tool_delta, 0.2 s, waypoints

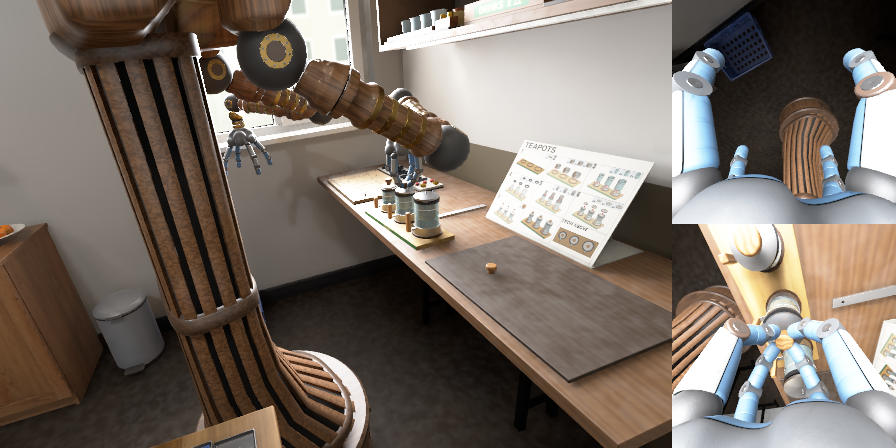R 205 403 1263, 0 100 0, 75 0 -66, 23, tips 0 -21 177, 22 -1 177, 0 21 178, -21 0 178. L -446 361 1602, 0 100 0, 81 0 59, 195, tips 0 110 179, 110 0 179, 0 -110 179, -110 0 179. Base. Camera 570, -5 39 92, 99 12 0

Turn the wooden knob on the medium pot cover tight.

R500500498500500500501t500499500i501500500m500501500r499500500 L500500500
